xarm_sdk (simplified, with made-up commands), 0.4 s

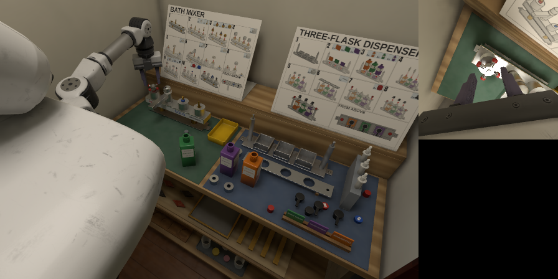R 827 286 149, 1 0 -100, 61 -79 1, 47. Camera 97 -315 676, 66 30 -69, 40 -91 -1
arm.set_servo_cartesian([826.8, 286.4, 148.6, 179.6, -0.5, 37.4])
arm.set_gripper_position(366)

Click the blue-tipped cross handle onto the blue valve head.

arm.set_servo_cartesian([760.1, 252.6, 171.9, 179.9, -0.3, 25.1])
arm.set_gripper_position(397)
